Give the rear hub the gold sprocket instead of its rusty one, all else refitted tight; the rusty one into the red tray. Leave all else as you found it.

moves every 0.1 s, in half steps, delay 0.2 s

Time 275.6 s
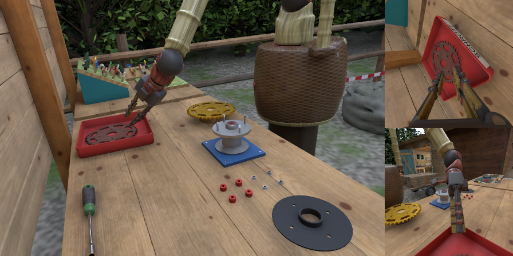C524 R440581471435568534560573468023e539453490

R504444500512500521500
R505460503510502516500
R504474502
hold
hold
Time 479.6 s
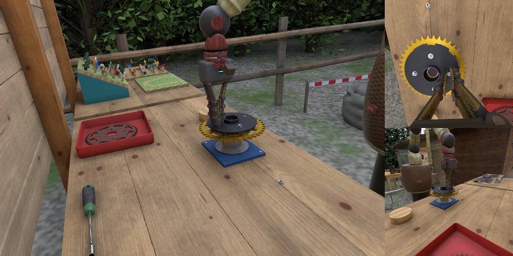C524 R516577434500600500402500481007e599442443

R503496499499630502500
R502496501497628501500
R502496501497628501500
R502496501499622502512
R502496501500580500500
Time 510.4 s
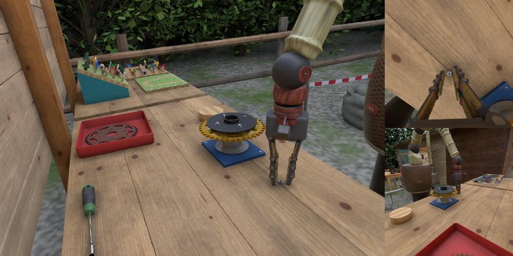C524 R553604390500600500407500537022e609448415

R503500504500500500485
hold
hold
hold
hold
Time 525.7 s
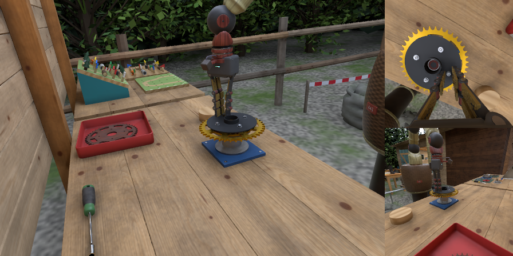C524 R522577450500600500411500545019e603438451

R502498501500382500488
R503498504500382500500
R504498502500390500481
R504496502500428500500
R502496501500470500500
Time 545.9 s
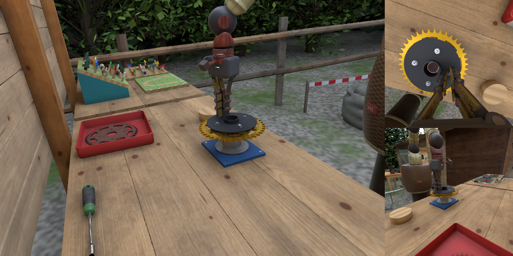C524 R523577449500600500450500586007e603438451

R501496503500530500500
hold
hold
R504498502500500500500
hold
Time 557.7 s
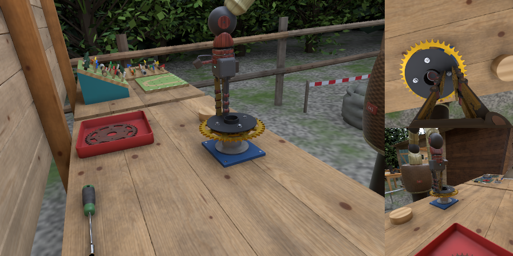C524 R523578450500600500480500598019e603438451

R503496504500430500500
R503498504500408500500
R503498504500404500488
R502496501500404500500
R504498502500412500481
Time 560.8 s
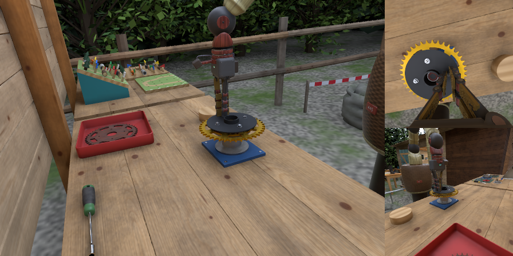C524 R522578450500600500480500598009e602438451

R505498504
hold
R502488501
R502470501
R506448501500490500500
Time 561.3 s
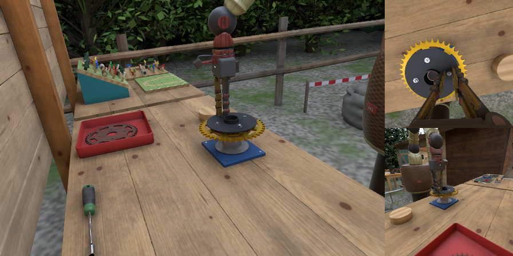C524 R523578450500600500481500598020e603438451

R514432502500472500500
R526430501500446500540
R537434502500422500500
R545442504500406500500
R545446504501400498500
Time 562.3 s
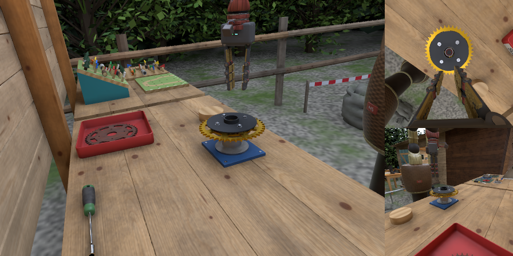C524 R536553450500600500406500534039e620417451

R508490502
hold
R502496501500500500500
hold
hold
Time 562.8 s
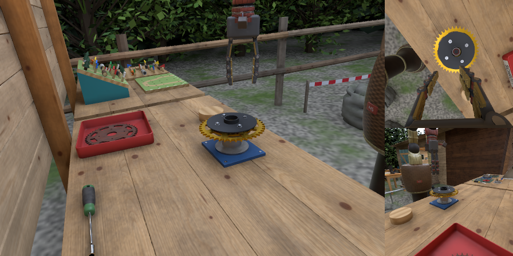C524 R538550450500600500401500515060e621415451

hold
hold
hold
hold
hold
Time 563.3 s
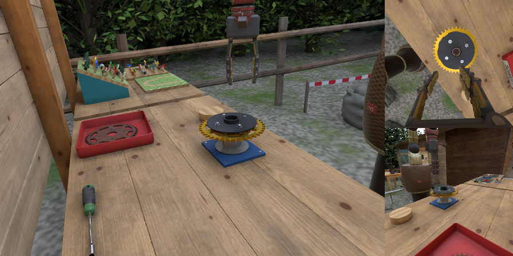C524 R538550450500600500401500515060e621415451

hold
hold
hold
hold
hold
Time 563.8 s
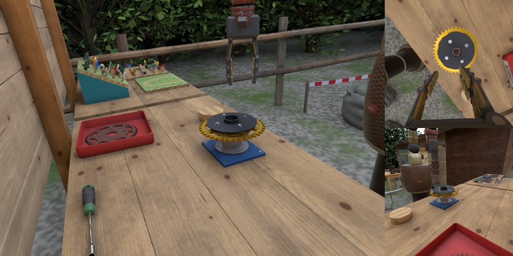C524 R538550450500600500401500515060e621415451

done
